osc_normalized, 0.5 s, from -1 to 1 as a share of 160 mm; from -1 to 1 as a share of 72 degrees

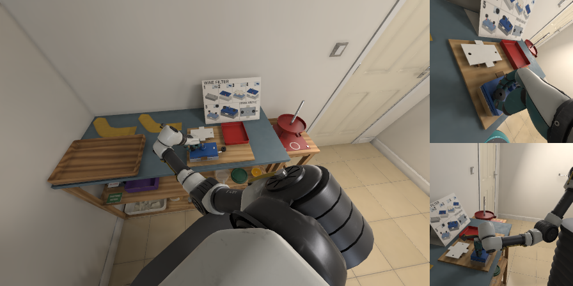R 520 -285 891, 0 0 -100, 4 -100 0, 23, tips 15 28 124, 24 66 126, 6 66 125, -10 40 62, -21 39 56. Base. Head -41 50. Camera 52 -53 1539, 49 -42 -77, -65 -76 0

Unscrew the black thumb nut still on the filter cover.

[-0.001, 0.000, 0.002, 0.000, 0.003, 0.793, 0.83, -0.002, 0.007, -0.002, 0.000, 0.000, 0.000, 0.000, 0.000, 0.000, 0.001, 0.000, -0.017, -0.003, 0.002, -0.016, 0.000, 0.000, 0.000, 0.000, 0.000]
